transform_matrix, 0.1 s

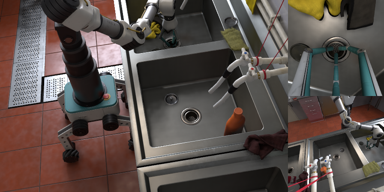R 512 163 -3, 6 0 -100, 100 -2 6, 20, tips 0 -17 199, 14 8 199, -14 8 199. Base. Camera 244 -1225 1441, 3 59 -81, 98 -16 -8
matrix: 0.022 0.998 0.056 0.512 1.000 -0.022 0.000 0.163 0.001 0.056 -0.998 -0.003; gripper: 0.020; thumb: 0.000 -0.017 0.199; index: 0.014 0.008 0.199; middle: -0.014 0.008 0.199
base: 0.000 0.000 0.000

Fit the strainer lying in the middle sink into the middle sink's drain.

matrix: 0.023 0.998 0.058 0.512 1.000 -0.023 -0.001 0.162 0.001 0.058 -0.998 -0.004; gripper: 0.036; thumb: 0.000 -0.018 0.201; index: 0.017 0.010 0.201; middle: -0.018 0.010 0.201
